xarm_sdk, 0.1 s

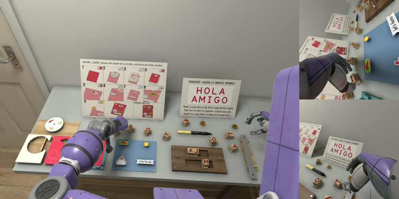R 544 -211 130, 6 49 -87, 98 14 14, 36, tips 15 21 125, 24 72 125, 6 72 125, -10 41 66. L 533 400 52, 33 28 -90, -64 76 0, 37, tips 15 -21 124, 24 -73 125, 7 -73 125, -10 -40 66. Base. Camera -17 260 894, 67 -1 -74, 4 -100 5
right.set_servo_cartesian([543.8, -210.8, 130.0, 170.9, -27.9, 102.2])
right.set_gripper_position(322)
right.move_thumb(15.3, 20.9, 124.6)
right.move_index(23.7, 72.4, 125.2)
right.move_middle(6.2, 72.0, 125.3)
right.move_ring(-10.0, 40.8, 65.7)
left.set_servo_cartesian([533.1, 399.6, 52.4, -179.7, 25.7, -139.8])
left.set_gripper_position(328)
left.move_thumb(15.3, -20.8, 124.4)
left.move_index(23.9, -72.6, 125.1)
left.move_middle(6.8, -73.1, 125.5)
left.move_ring(-9.9, -40.3, 66.2)
base.move(0.0, 0.0, 0.0)

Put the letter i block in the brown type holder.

right.set_servo_cartesian([543.8, -210.5, 130.2, 170.9, -27.9, 102.3])
right.move_thumb(15.4, 20.2, 124.6)
right.move_middle(6.2, 71.9, 125.2)
right.move_ring(-10.0, 40.8, 65.8)
left.set_servo_cartesian([541.1, 400.8, 38.0, -179.8, 25.9, -139.8])
left.set_gripper_position(271)
left.move_thumb(15.3, -24.8, 124.4)
left.move_index(23.9, -68.1, 125.1)
left.move_middle(6.8, -69.1, 125.5)
left.move_ring(-9.9, -40.3, 66.3)
base.move(0.0, 0.1, 0.0)
